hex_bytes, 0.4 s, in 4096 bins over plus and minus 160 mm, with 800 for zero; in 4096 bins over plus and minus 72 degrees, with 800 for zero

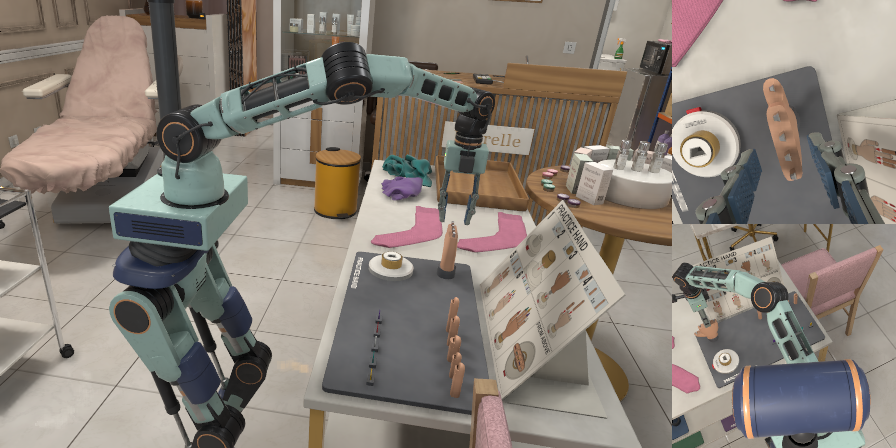R 330 504 1172, -1 100 0, 99 1 -16, 49. Base. Camera 693, 2 42 91, 100 -5 0

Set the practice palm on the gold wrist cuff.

7FB8028F27EC7FE7FFA42800800800
